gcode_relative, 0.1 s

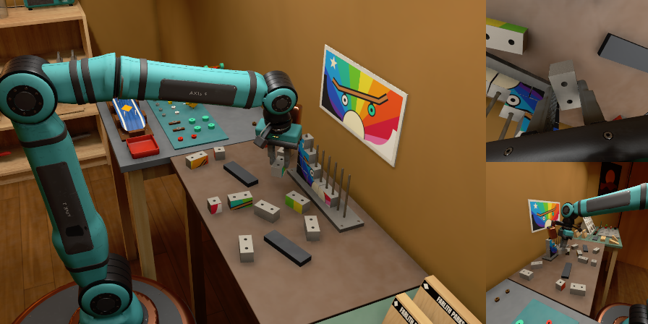R 546 -126 85, 17 12 -98, -60 80 0, 29. Camera -141 -1042 801, 45 72 -53, 85 -53 0

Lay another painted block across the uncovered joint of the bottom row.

G91 G1 X-0.7 Y-5.2 Z8.5 A0.0 B0.0 C-7.5 S0.0
